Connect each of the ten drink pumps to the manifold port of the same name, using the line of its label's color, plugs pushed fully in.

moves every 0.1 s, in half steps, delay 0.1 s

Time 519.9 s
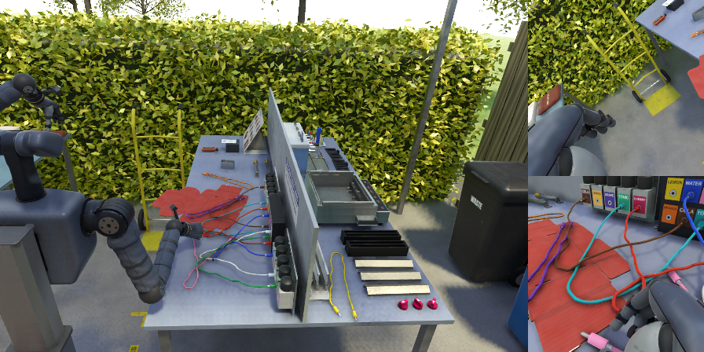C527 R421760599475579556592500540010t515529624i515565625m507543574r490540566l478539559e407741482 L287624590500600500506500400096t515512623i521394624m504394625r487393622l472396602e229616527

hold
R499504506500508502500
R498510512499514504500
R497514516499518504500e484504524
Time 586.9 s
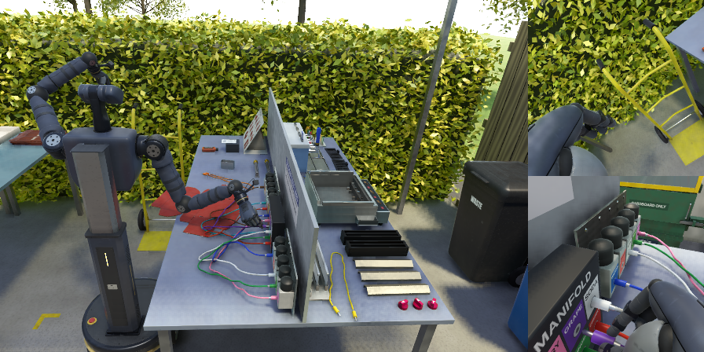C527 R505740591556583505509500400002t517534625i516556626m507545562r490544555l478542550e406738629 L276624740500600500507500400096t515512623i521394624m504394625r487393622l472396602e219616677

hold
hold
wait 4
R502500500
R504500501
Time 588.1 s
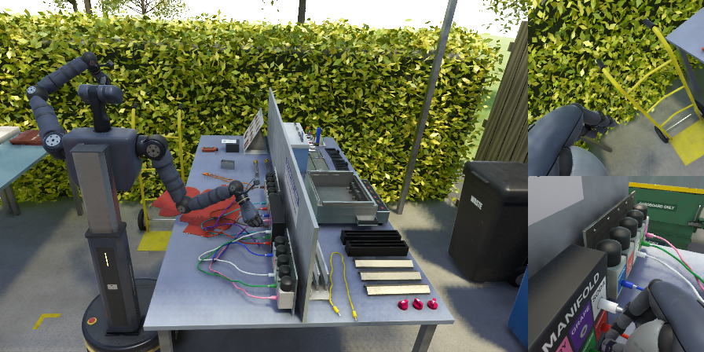C527 R508740591556583508513500401000t516539623i517549623m507545562r490544555l478542550e407738628 L276624740500600500507500400096t515512623i521394624m504394625r487393622l472396602e219616677

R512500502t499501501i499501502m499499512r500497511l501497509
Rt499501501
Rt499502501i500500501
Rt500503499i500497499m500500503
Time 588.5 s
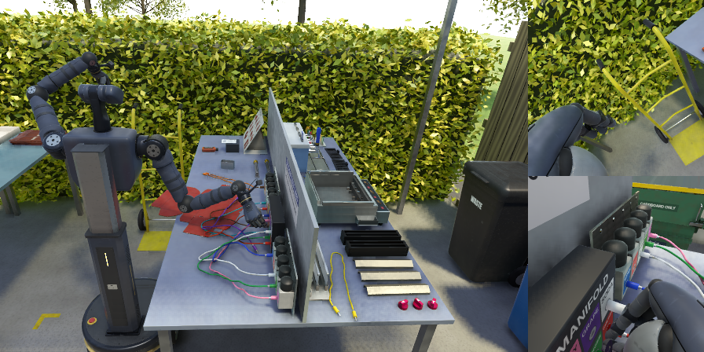C527 R510740591556583508513500401000t515539624i517552626m506544571r490540564l478539557e409737628 L276624740500600500507500400096t515512623i521394624m504394625r487393622l472396602e219616677

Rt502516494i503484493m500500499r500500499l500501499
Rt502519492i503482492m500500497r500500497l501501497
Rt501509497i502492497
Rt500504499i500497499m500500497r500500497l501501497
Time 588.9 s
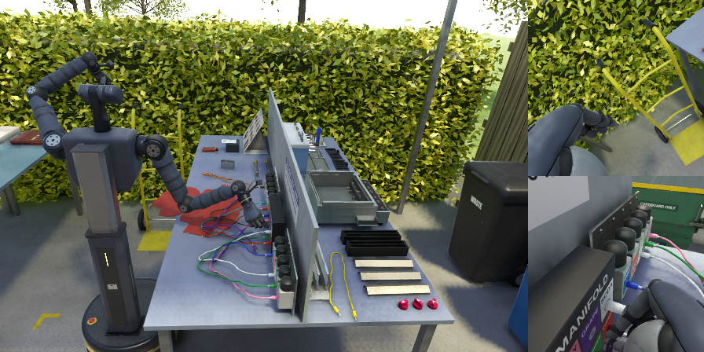C527 R510740591556583508513500401000t515540624i517550625m506544573r490540565l478539558e409737628 L276624740500600500507500400096t515512623i521394624m504394625r487393622l472396602e219616677

Rt500503499i499497499m501500497r500500497l500500498
R498498500i500497499r500500498
R486486502500504498500t500500499i500501500m500500499
R471472503501510496500t500494500i499508501m500500503r500500502l500500502
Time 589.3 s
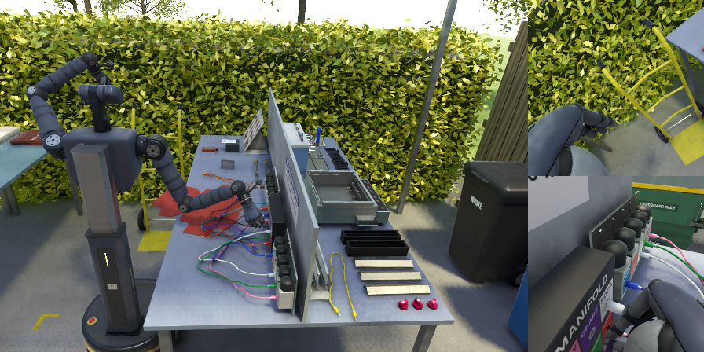C527 R510739591556583508514500401000t515540624i517551625m507544569r490540561l479540555e409737628 L276624740500600500507500400096t515512623i521394624m504394625r487393622l472396602e219616677

R457462505500514498500t500489500i498517501m500500505l500500503
R446458507500518500500t500489500i498513500m500500505l500500503
R435460511499524504500t500493500r500500502
R429462512501528508500r500500502l500500502
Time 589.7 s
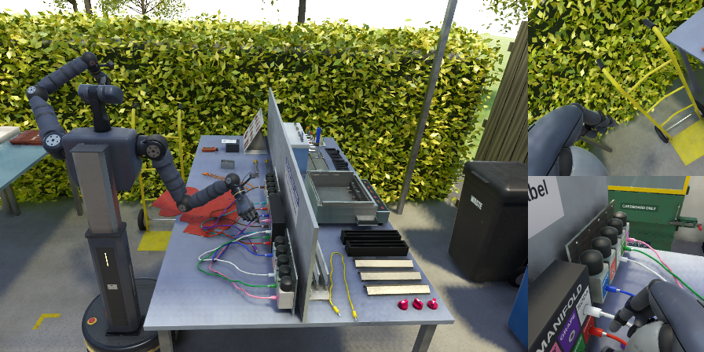C527 R501732592558582502503500400008t515531624i516564626m507544573r490540563l478540558e406738631 L276624740500600500507500400096t515512623i521394624m504394625r487393622l472396602e219616677

R437466511501526508500r500500502e505496539
R450474509501522506500r500500502e508492548
R471486505501514504500e506494534
Re506498513
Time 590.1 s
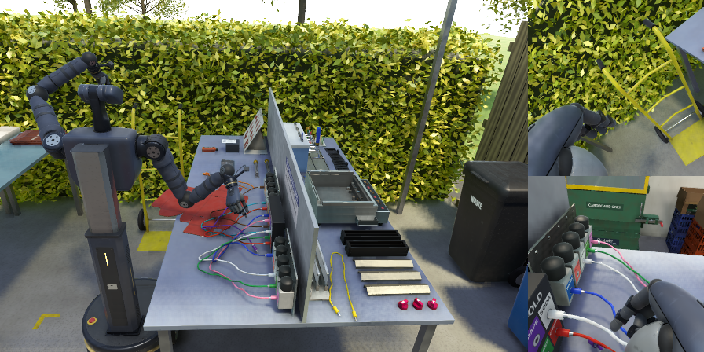C527 R486724594553584491483500401012t515528624i515565626m506544574r490540566l478539559e406737640 L276624740500600500507500400096t515512623i521394624m504394625r487393622l472396602e219616677

hold
R500500498
Rt500501500
Rt500497501i500506501m500499503
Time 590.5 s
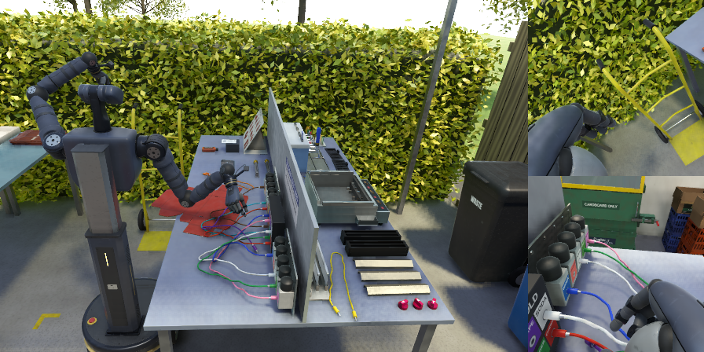C527 R486724594552585491482500402012t515528624i515565626m506544574r490540566l478540559e407737642 L276624740500600500507500400096t515512623i521394624m504394625r487393622l472396602e219616677

Rt500486503i500518503m499501518
Rt500471501i502530501m498520540
R500500500t501468499i505531497m498550546
Rt501473496i508523495m500559531
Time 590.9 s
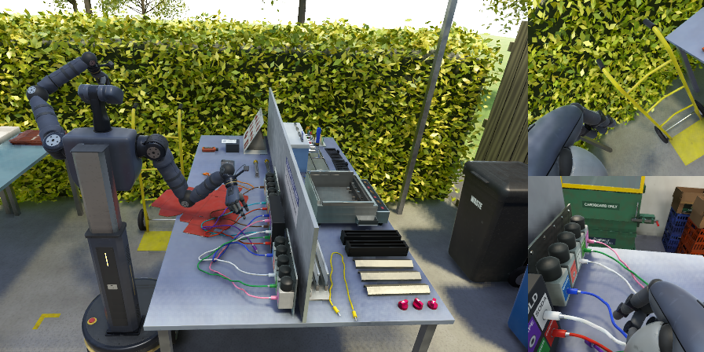C527 R486724594552585491482500402046t514509627i516589628m505551604r490540566l478540559e407737641 L276624740500600500507500400096t515512623i521394624m504394625r487393622l472396602e219616677

Rm502538513
Rm502521501
Rm501508499
Ri501504499
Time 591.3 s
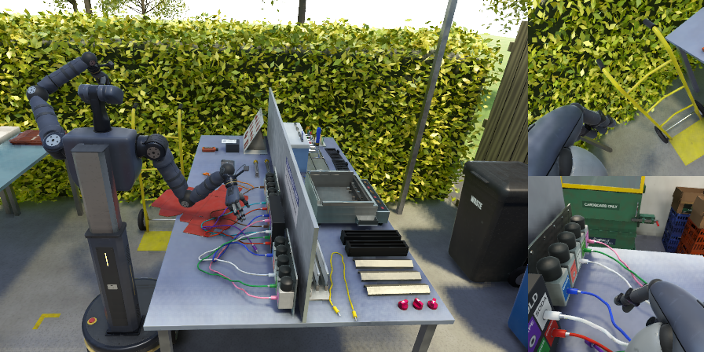C527 R486724594552585491482500402096t515489623i523602626m506603626r490540566l478540559e407737642 L276624740500600500507500400096t515512623i521394624m504394625r487393622l472396602e219616677

R498500500t500508502i501499500m500498500
R491504505501508504500t500518502i501490500m500488500e504494523
R481508513502516511500m500488500e510486548
R474512520504522515500t500512500i500493499m500489500e512482561
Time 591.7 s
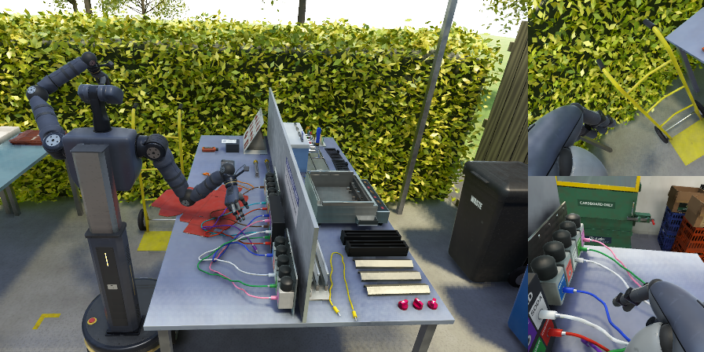C527 R485724594551585490480500402090t515495624i524599626m506602626r490540566l478540559e407737644 L276624740500600500507500400096t515512623i521394624m504394625r487393622l472396602e219616677

R468518523505528517500t500510499i500492499m500488500e513478563
R464520522507530517500t499511500i500489500m500488500e513476563
R464520522507528517500t500513500i500489500m500488500e512472561
R470524519505524515500t500511500i500488500m500488500e506472556
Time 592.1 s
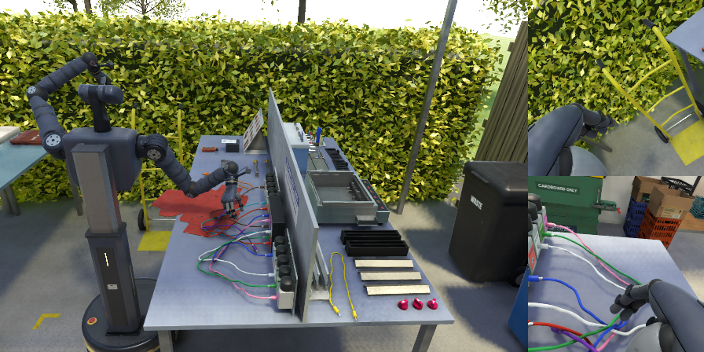C527 R476729599536592484458500409055t515513624i524584626m506584625r490540566l478540559e410732657 L276624741500600500507500400096t515512623i521394624m504394625r487393622l472396602e219616677

R475528518506520511500t500509500i500488500m500488500e501474553
R479534517505518509500t500507500i500488500m500489500e500476549
R483536515505516509500t500505499i500497499m500497499r500500499e500474545
R487534514507514509500t500500499i500497500m500498500r499500500e505470539
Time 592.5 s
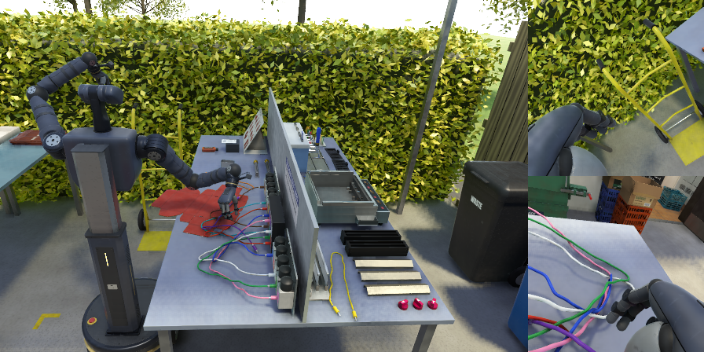C527 R470736603525595483445500417031t515524625i524570626m506570626r490540566l478540559e410726669 L276624740500600500507500400096t515512623i521394624m504394625r487393622l472396602e219616677

R488530512507514509500t500504499i500496499m500497499r500500499e510470536
R492518509t501515496i499490498m500491497r500500498l501500498e506480521
Rt500499500i500499500m500499500r501500500l501500500
Rt501508498i499496499m500496499r500500499l501500499
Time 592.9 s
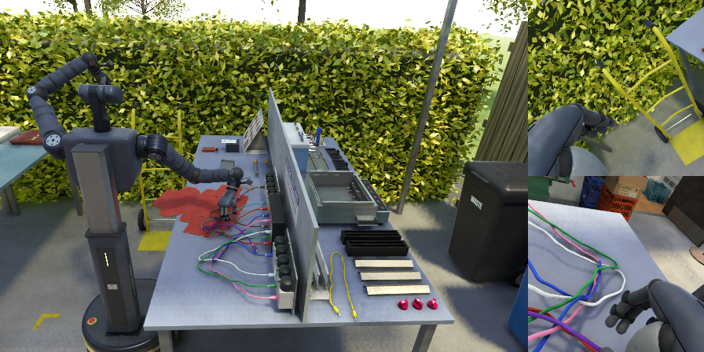C527 R468741606519597485439500421016t516533622i523564624m506565623r490540565l479540559e411721677 L276624740500600500507500400096t515512623i521394624m504394625r487393622l472396602e219616677

Rt499492502i500504501m500503502r500500501l500500501
hold
Rt499494502
hold
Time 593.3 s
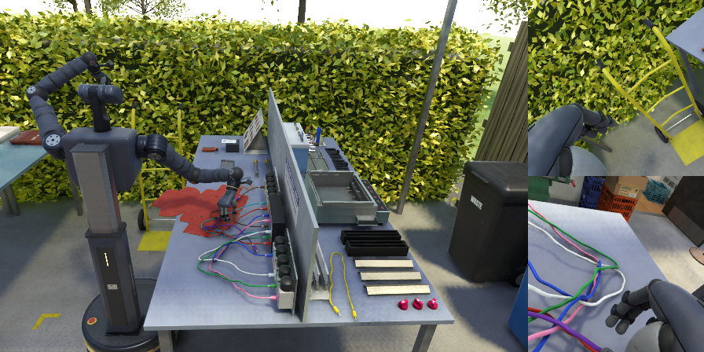C527 R468741606519597485439500421024t515528624i523567625m506567625r490540566l479540559e411720677 L276624740500600500507500400096t515512623i521394624m504394625r487393622l472396602e219616677

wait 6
R500518498502504500500
R503534496504504503500
R505536497504502503500
R502534498502502500500
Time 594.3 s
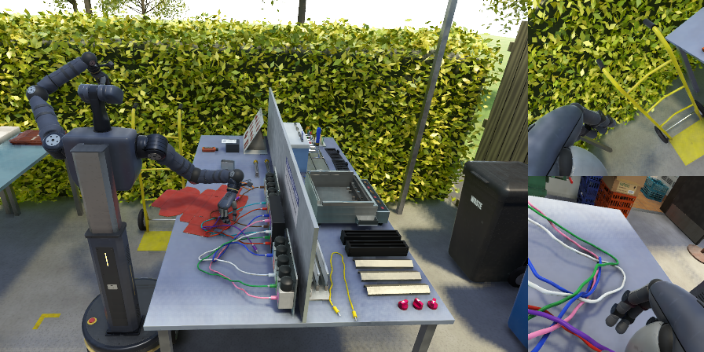C527 R468745605518597486437500422026t515526624i523567625m506567625r490540566l479540559e412721676 L276624740500600500507500400096t515512623i521394624m504394625r487393622l472396602e219616677

R500532498500502500500
R498526500
R500514500
R500504500
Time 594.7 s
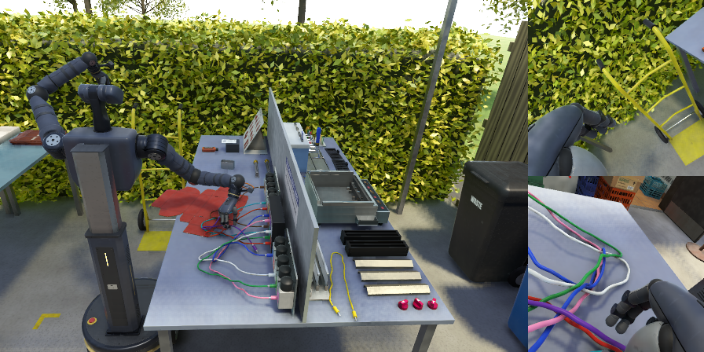C527 R469752605517598486436500423026t515526624i523567625m506567625r490540566l479540559e411722676 L276624740500600500507500400096t515512623i521394624m504394625r487393622l472396602e219616677

hold
hold
Rt500506500i500497500m500495500
hold
Ri500496500m500495500
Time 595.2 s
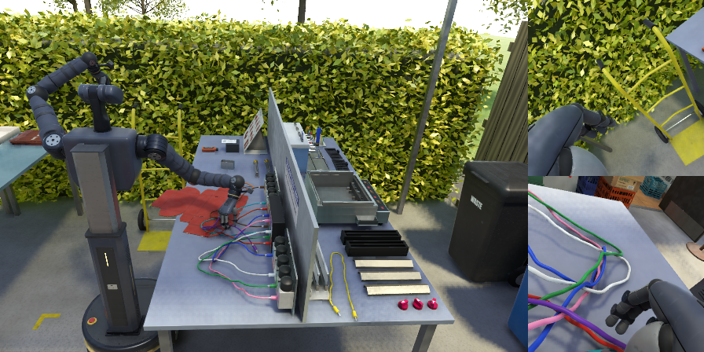C527 R469752605517597486436500423021t515529624i523566625m506565625r490540566l479540559e410722676 L276624740500600500507500400096t515512623i521394624m504394625r487393622l472396602e219616677

Rt500505500i500496500m500495500
Rt500504500m500495500
Rt500504500i500496500m500495500
Rt500505500i500496500m500495500
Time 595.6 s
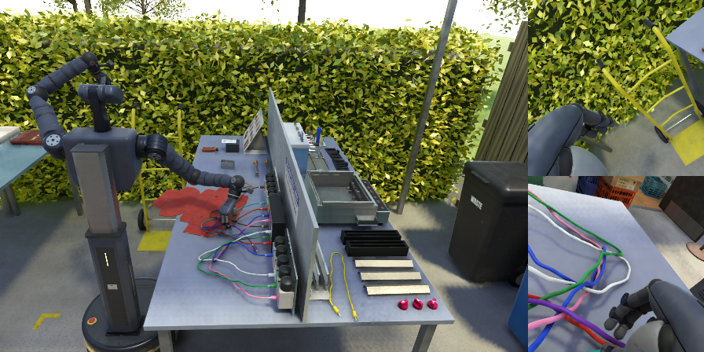C527 R469752605517597486436500423010t515535624i523562625m506559625r490540566l479540559e410722676 L276624740500600500507500400096t515512623i521394624m504394625r487393622l472396602e219616677

Ri500496500m500495500
Rt500505500i500496500m500495500
Rt500505499i500496500m500494499
Rt500506499i500496500m500493499
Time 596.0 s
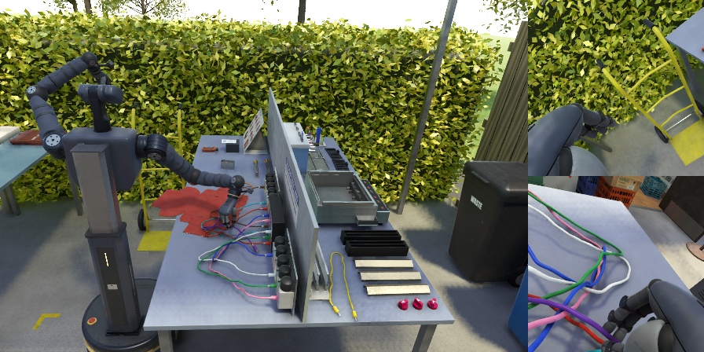C527 R469752605517597486436500423003t515538625i523557625m506555626r490540566l479540559e410722676 L276624740500600500507500400096t515512623i521394624m504394625r487393622l472396602e219616677

Rt500505500i500495500m500493499
Rt500503499i500495500m500498499
Ri500494499
Ri500492498
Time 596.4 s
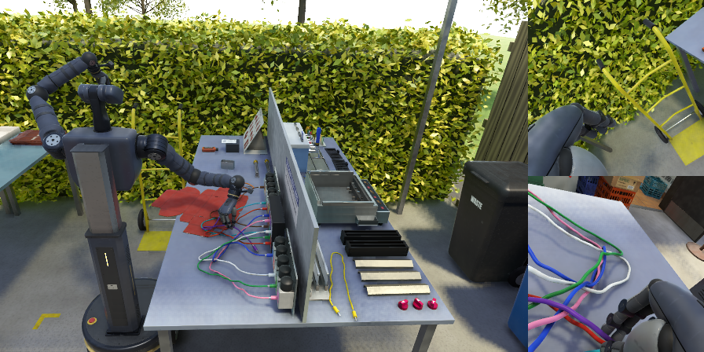C527 R469752605517597486436500423003t515536626i524554626m507553627r490540566l479540559e410722676 L276624740500600500507500400096t515512623i521394624m504394625r487393622l472396602e219616677

Rt500509498i499497499m500495498
Rt501517495i498494498m499491496r500500498l500500499
Rt502524491i497492496m499488494r500500497l500500497
Rt502526490i497489495m498487493l501500497
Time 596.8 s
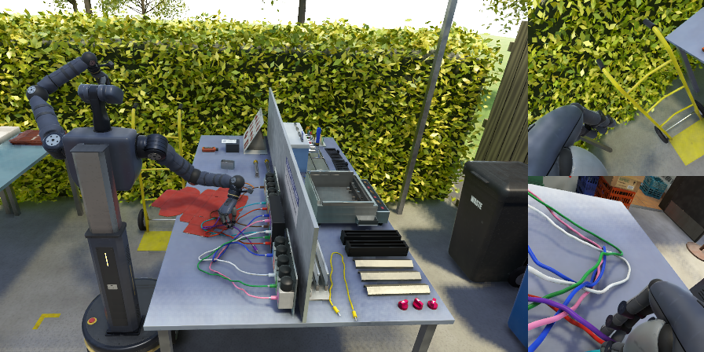C527 R469752605517597486436500423001t515537626i524553626m507552626r490540565l479540559e410722676 L276624740500600500507500400096t515512623i521394624m504394625r487393622l472396602e219616677

Rr500500497
Rm498488494r500500497l501501498
Rl500500498
Rr500500497l500500498
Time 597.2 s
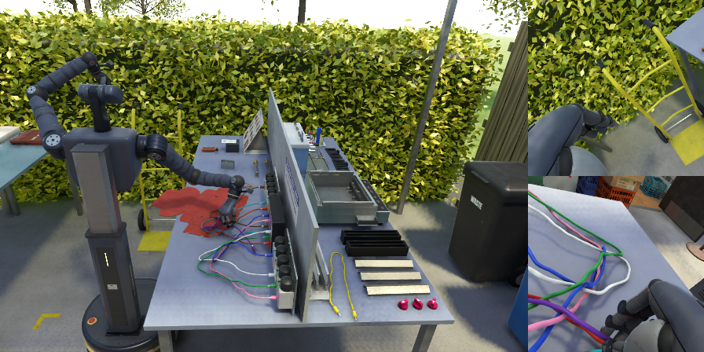C527 R469752605517597486436500423000t515539625i524551625m504552626r490540562l479540556e410722676 L276624740500600500507500400096t515512623i521394624m504394625r487393622l472396602e219616677

Rl500500498
R493492507500502500500r500501497l500501498
R479480517498504498500l500501498
R470472523498504498500l500501498
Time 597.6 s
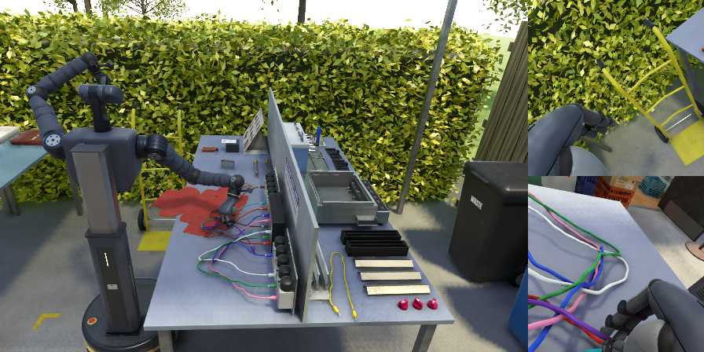C527 R468751606518597486436500424000t515539625i525551625m505552626r491541558l479541553e410721676 L277624740500600500507500400096t515512623i521394624m504394625r487393622l472396602e219616677

R467468525498504500500r499501499
R468466523r499501499l500501499
R468464523498502498500
R470460521r500501499e481476539
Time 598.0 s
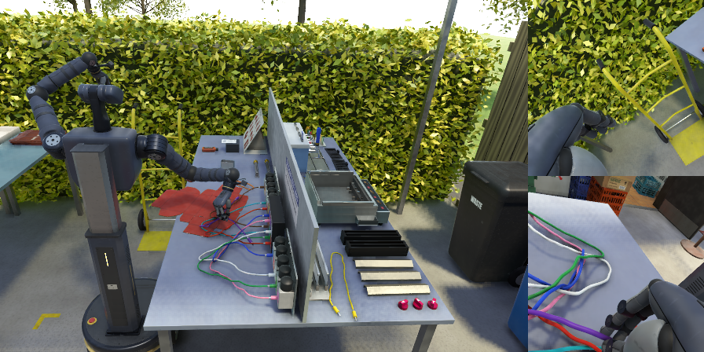C527 R460743611518597484434500425000t515539625i525551625m505552626r490542557l478542551e405720681 L276624740500600500507500400096t515512623i521394624m504394625r487393622l472396602e219616677

R470454519496500497500r500502499e485472540
R471450517495500495500
R473448516495500495500
R476448510495500495500
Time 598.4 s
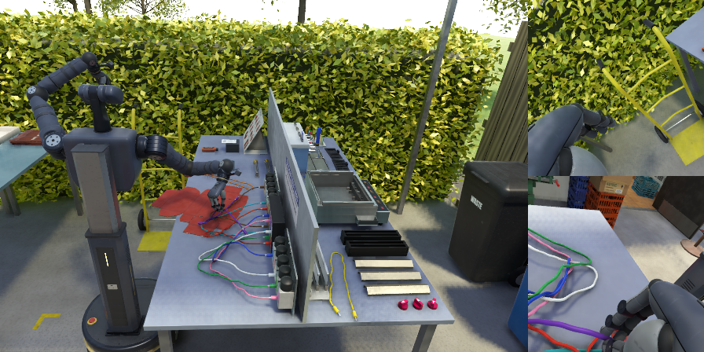C527 R454733615522596481434500425000t515539625i525551625m505552626r490543556l478542551e400716689 L276624741500600500507500400096t515512623i521394624m504394625r487393622l472396602e219616677

R481452503495500495500
R489452494498504498500
R494452489502506500500e535460518
R496466489502506502500e531458520
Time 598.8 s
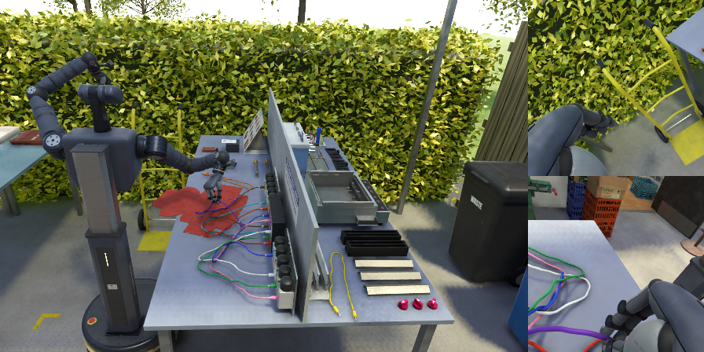C527 R450722615524595479432501426000t515539625i525551625m505552626r490543556l478542551e400713691 L276624740500600500507500400096t515512623i521394624m504394625r487393622l472396602e219616677

Re513480508
hold
R500500500
hold
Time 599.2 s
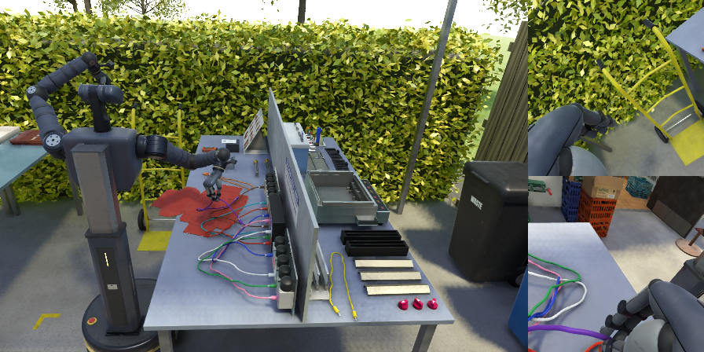C527 R450719614522595479431500428000t515539625i525551625m505552626r490543556l478542551e404708694 L276624740500600500507500400096t515512623i521394624m504394625r487393622l472396602e219616677

hold
hold
hold
hold
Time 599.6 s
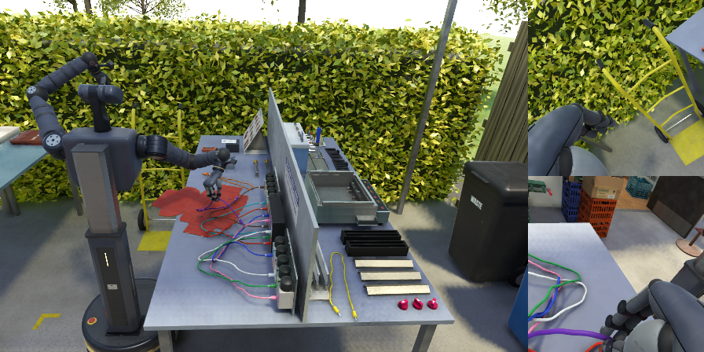C527 R450719614522595479431500428000t515539625i525551625m505552626r490543556l478542551e404708694 L276624740500600500507500400096t515512623i521394624m504394625r487393622l472396602e219616677

hold
hold
hold
hold
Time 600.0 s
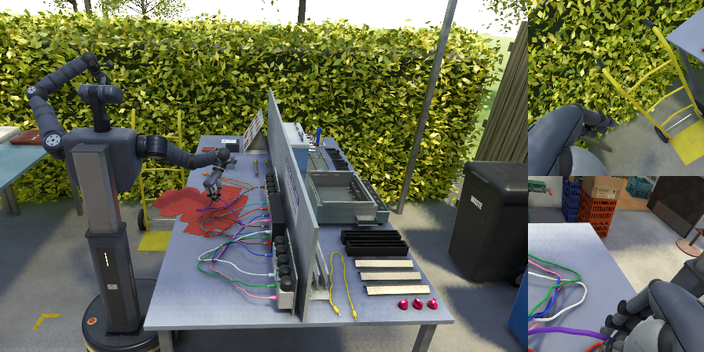C527 R450719614522595479431500428000t515539625i525551625m505552626r490543556l478542551e404708694 L276624740500600500507500400096t515512623i521394624m504394625r487393622l472396602e219616677

hold
hold
hold
hold
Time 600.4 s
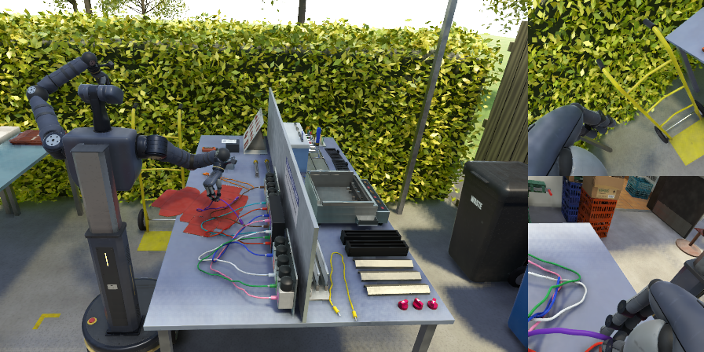C527 R450719614522595479431500428000t515539625i525551625m505552626r490543556l478542551e404708694 L276624740500600500507500400096t515512623i521394624m504394625r487393622l472396602e219616677

hold
hold
hold
hold
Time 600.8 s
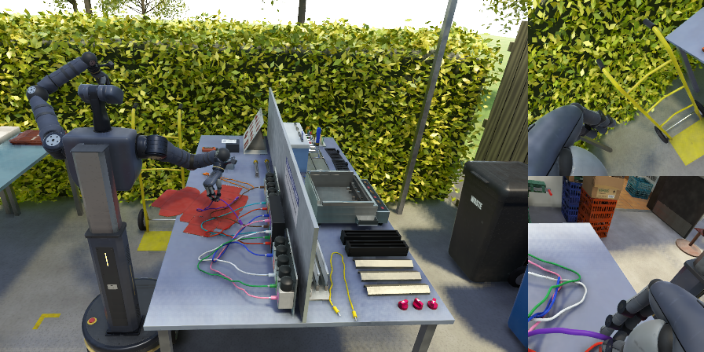C527 R450719614522595479431500428000t515539625i525551625m505552626r490543556l478542551e404708694 L276624740500600500507500400096t515512623i521394624m504394625r487393622l472396602e219616677

hold
hold
hold
hold
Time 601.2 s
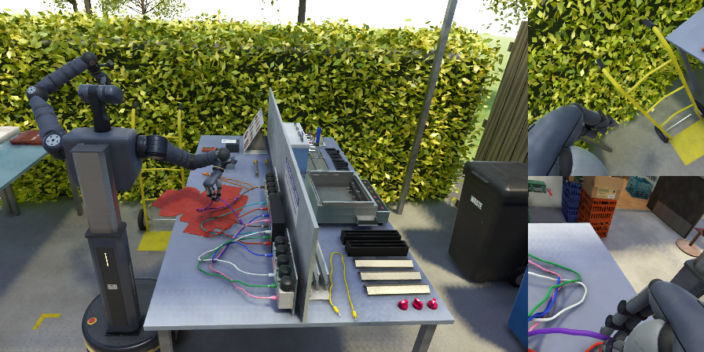C527 R450719614522595479431500428000t515539625i525551625m505552626r490543556l478542551e404708694 L276624740500600500507500400096t515512623i521394624m504394625r487393622l472396602e219616677

hold
hold
R479510492500506500500
R458520483500514500500
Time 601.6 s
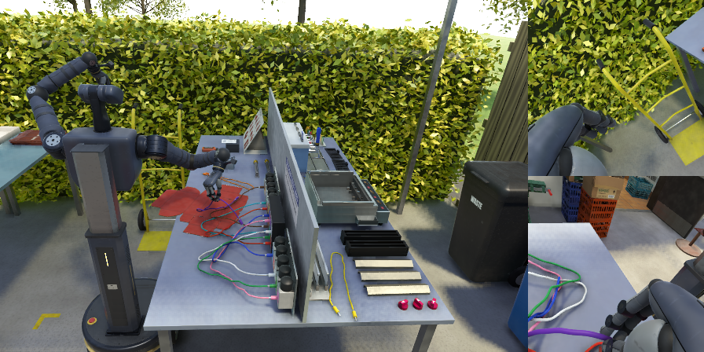C527 R449719614522595479431500428000t515539625i525551625m505552626r490543556l478542551e404708694 L276624740500600500507500400096t515512623i521394624m504394625r487393622l472396602e219616677

R447526477504516503500
R443528476505516505500
R445532476507510507500
R451536479e481516495
